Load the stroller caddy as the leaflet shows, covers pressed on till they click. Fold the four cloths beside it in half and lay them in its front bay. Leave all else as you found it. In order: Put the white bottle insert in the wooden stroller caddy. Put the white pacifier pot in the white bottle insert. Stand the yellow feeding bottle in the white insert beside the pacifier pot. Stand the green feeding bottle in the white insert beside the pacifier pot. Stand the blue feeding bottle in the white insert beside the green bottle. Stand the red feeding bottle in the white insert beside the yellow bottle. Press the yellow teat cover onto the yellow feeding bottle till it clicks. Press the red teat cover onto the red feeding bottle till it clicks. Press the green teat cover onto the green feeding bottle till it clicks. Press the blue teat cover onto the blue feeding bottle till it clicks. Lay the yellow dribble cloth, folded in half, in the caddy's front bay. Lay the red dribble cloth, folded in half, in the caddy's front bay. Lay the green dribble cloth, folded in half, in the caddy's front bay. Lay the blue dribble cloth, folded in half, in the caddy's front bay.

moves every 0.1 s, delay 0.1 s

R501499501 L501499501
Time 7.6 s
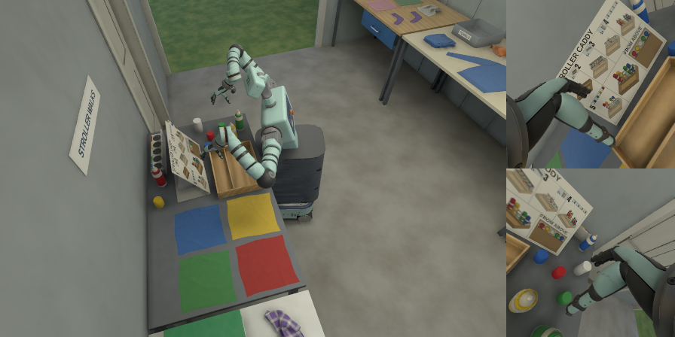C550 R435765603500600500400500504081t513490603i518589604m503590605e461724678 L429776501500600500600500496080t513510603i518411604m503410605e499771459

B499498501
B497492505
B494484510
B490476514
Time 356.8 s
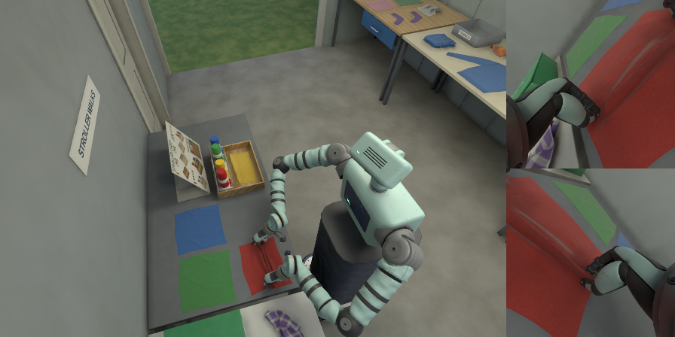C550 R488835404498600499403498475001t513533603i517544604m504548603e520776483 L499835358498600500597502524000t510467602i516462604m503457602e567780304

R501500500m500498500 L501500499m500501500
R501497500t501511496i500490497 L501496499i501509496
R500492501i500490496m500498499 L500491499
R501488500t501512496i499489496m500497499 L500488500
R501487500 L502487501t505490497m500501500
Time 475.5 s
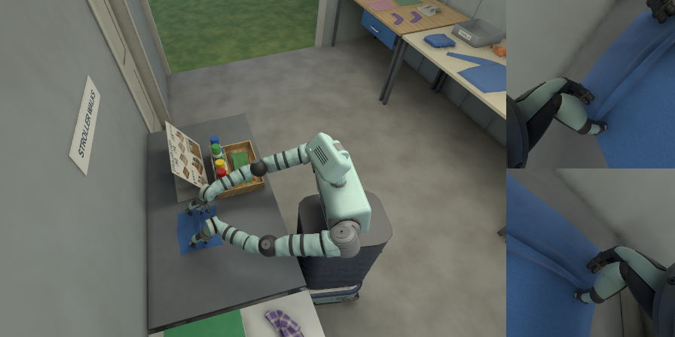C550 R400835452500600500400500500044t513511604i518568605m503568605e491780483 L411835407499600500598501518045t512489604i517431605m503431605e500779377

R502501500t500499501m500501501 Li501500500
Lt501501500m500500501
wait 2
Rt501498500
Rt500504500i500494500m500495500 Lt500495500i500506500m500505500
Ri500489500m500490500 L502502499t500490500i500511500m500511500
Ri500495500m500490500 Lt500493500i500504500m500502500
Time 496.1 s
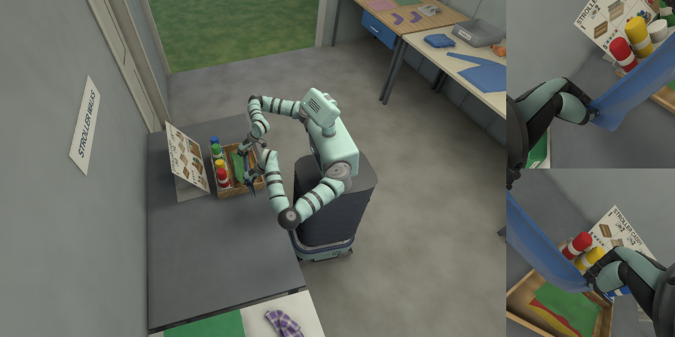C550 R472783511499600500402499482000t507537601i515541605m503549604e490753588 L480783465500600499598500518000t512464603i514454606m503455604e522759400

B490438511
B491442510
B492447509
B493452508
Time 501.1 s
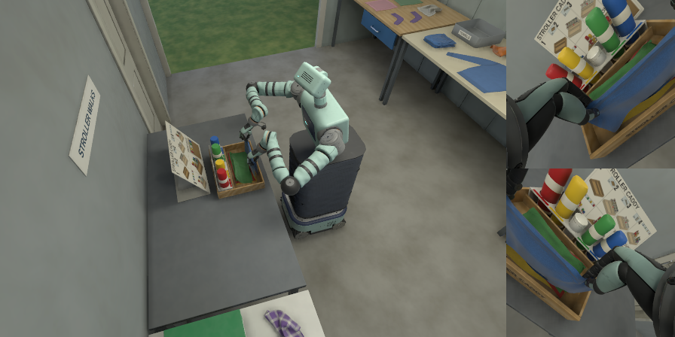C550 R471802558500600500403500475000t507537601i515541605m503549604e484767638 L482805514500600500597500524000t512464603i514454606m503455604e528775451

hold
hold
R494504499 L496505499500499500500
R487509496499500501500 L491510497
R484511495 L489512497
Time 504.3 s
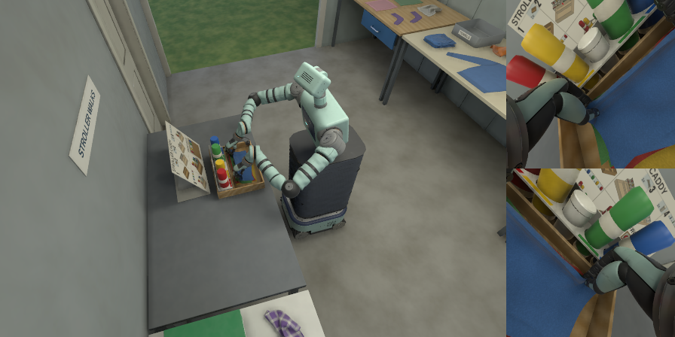C550 R447824551500600500403500476000t506537601i515541605m503549604e486783631 L460824508499600501597500525000t512464603i514454606m503455604e529788456

R500499501t508513495 Lt503485494
Rt507507498i502494497m501498499 L500498501499500500500t502491496i503510495m500500499
R500499501t507495502i502505500m500503501 Lt501503500i503500498m500494500
Rt506486503i502514501m500507501 L500499501t501512501i502492499m500490501
R500499501t506484503i501516501m500507501 L499499500t500514502i501490500m500490502
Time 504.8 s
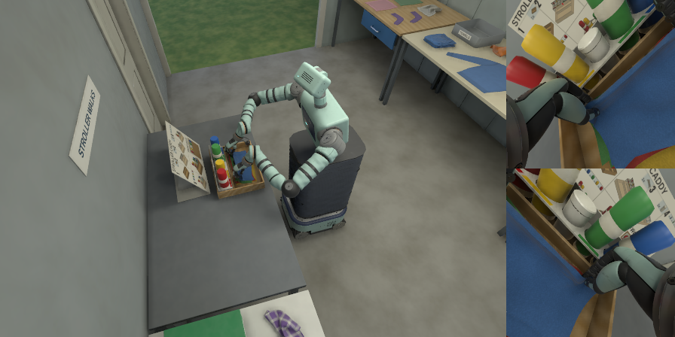C550 R447824551500600500403500476000t508536602i517543604m503550605e486783631 L460824508499600500597501525000t513465602i517453605m503452604e529788456

R500499501500499501500t504487502i501513501 L499498500499500501500t500512502
Rt501495500i501505500m500502500 Lt500505501i501496501m500498501
R500499502t500499500 L500499501
Ri500499500
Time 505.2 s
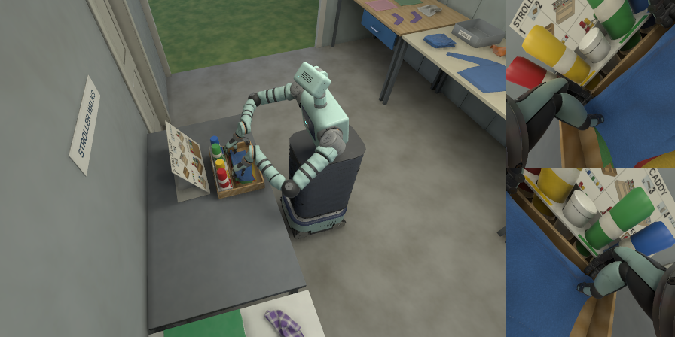C550 R447824551499600500403499475022t513522604i518557605m503556605e486783632 L459823508499600499597502525021t513478604i518444605m503444606e529788456

hold
hold
R502491501 L501490501
R503483502 L502481502500501500500
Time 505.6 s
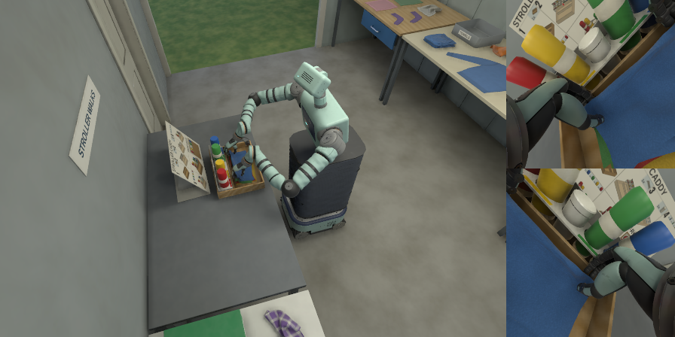C550 R447822551499600500403499475021t513522604i518556605m503556605e486783632 L459822507499600499597502525021t513478605i518444606m503444606e529787456

R504480502 L502478502
R504481502500501501500 L501479501
R502488502 L501487501
L501495501
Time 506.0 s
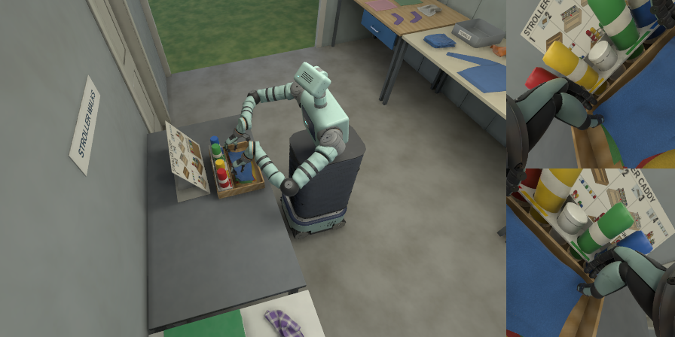C550 R448815552498600500403498476021t513522604i518556605m503556605e485779632 L460815508499600499597502524021t513478605i518444606m503444606e527783455

hold
hold
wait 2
R507491503t500499500i500501500m500501500 L506492502m500499500
R513484506499499499500t500493500i500506500m500507500 L512485503t500506500i500494500m500494500
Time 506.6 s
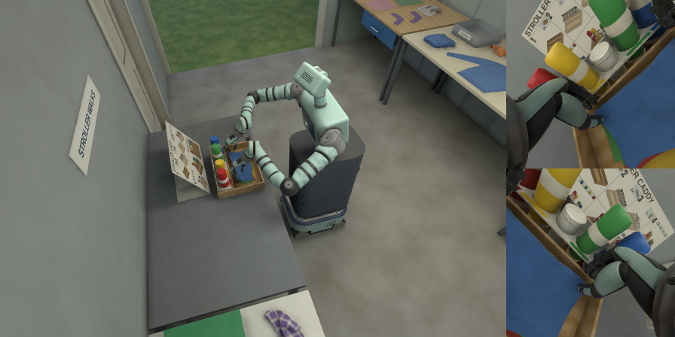C550 R448815552498600500403498476021t513522604i518556605m503556605e485778632 L460814508499600499597501524021t513478605i518444606m503444606e527782454

R515482507t500488500i500512500m500512500 L515483504t500511500i500489500m500488500
R515482507t500484500i500516500m500516500 L515483504t500516500i500484500m500484500
R514482507t500482500i500518500m500518500 L514483503t500518500i500482500m500482500
R513483506t500481500i500518500m500518500 L513484503t500519500i500482500m500482500
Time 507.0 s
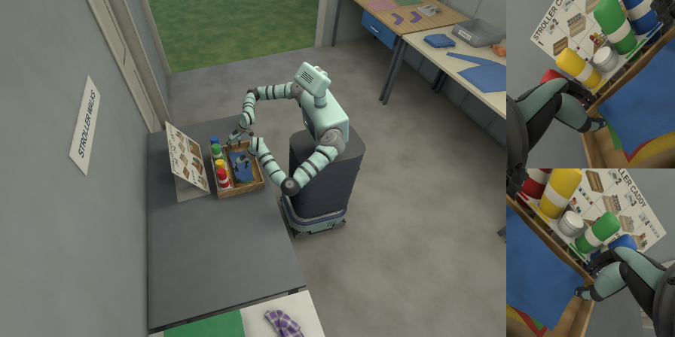C550 R454807554499600499403498476048t513510605i518570606m503570605e484774636 L466807508498600499597502524046t513489605i518431606m503431606e528778452

R512484506500500499500t500483499i500516499m500517500 L512484503500499499500t500518498i500486499m500482499
R511484507t500489498i500510498 L512484503t500512498i500489498
R511484507 L512484503e502492495
R511485506 L512484502
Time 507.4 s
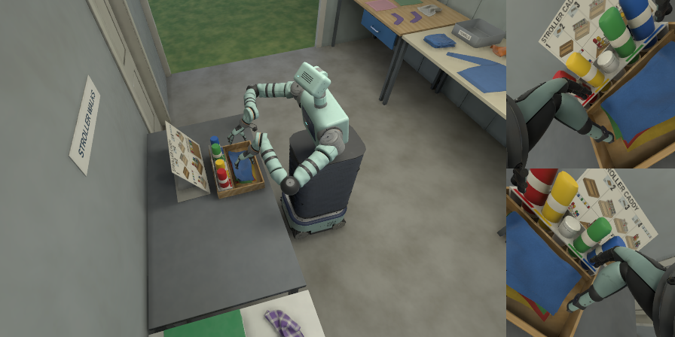C550 R459801556499600499403499475081t513492604i518587605m503588606e484770637 L471801509499600500597501524080t513508604i518414605m503412605e528774451

R511485505 L512484502
R510485506 L512484502
R511485506 L512484502
R511484507 L512485503
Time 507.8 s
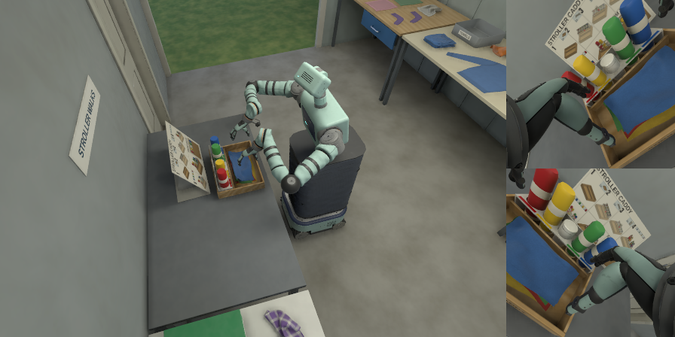C550 R464794558499600499403499475081t513490603i518588605m503590605e484763640 L476794509499600500597501525080t513510603i518411604m503410605e528767449

R511484506 L511485503
R510486506 L511485502
R506491504 L507491502
hold
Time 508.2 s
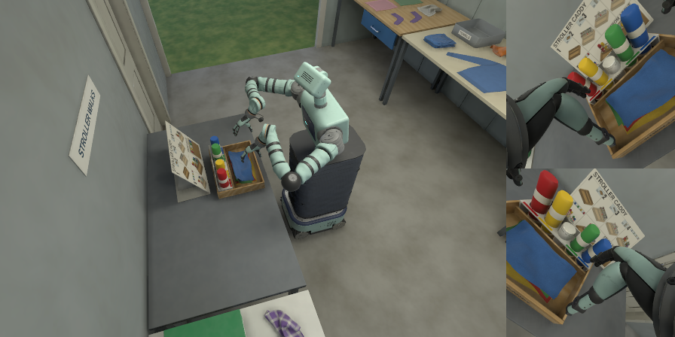C550 R468788560499600499403499475081t513490603i518588605m503590605e484758641 L481788509499600500597501525080t513510603i518410604m503410605e528762448

hold
hold
L501498501
R501499502
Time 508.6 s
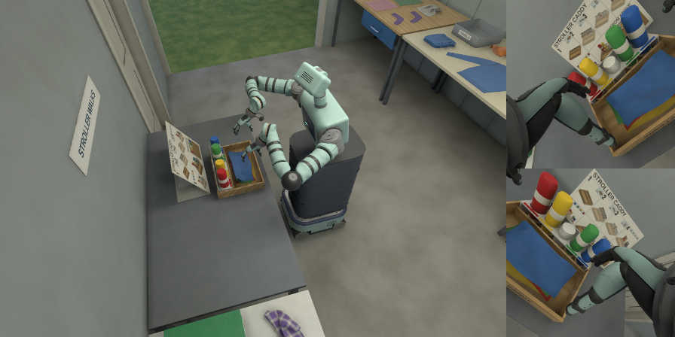C550 R469788560499600499403499475081t513490603i518588605m503590605e484757641 L481788509499600500597501525080t513510603i518410604m503410605e528761447

hold
L501499502
hold
hold
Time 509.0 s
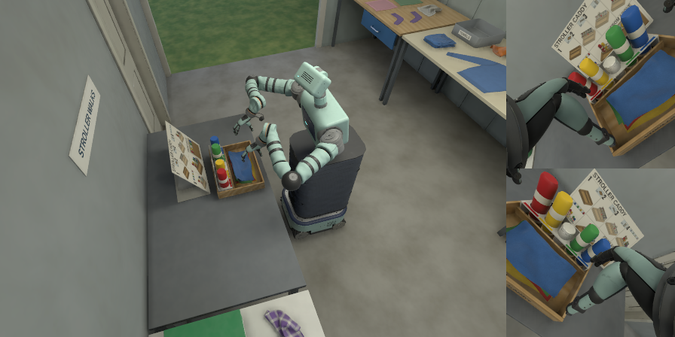C550 R469788560499600499403499475081t513490603i518588605m503590605e484757641 L481788509499600500597501525080t513510603i518410604m503410605e528761447

hold
hold
hold
hold
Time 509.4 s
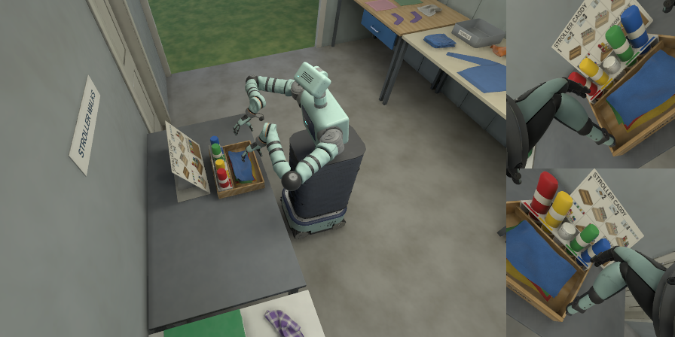C550 R469788560499600499403499475081t513490603i518588605m503590605e484757641 L481788509499600500597501525080t513510603i518411604m503410605e528761447

hold
hold
hold
hold
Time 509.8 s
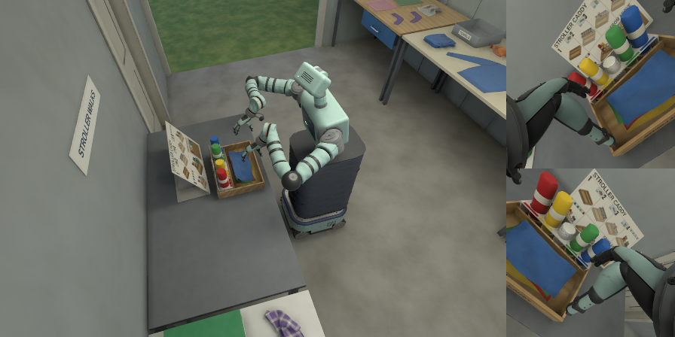C550 R469788560499600499403499475081t513490603i518588605m503590605e484757641 L481788509499600500597501525080t513510603i518410604m503410605e528761447

done
